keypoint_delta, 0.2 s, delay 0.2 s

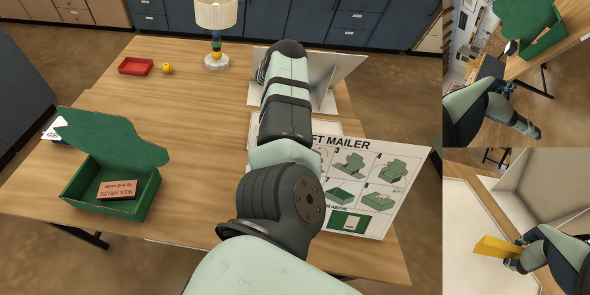R 240 608 502, 12 99 1, 5 0 -100, 18, tips 11 20 104, 18 39 104, 4 64 104, -10 86 103. L -406 503 -60, -10 99 2, 42 7 -90, 81, tips 13 11 103, 18 -89 104, 3 -89 105, -10 -90 102. Base. Head -61 53. Camera 665, 0 80 60, 100 0 0

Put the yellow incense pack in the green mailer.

R482454493499499486502499516t506518495i497484491m499500500r500500500 L500500500500501500500500500t500500500i500500500m500500500r500500500 B500500500
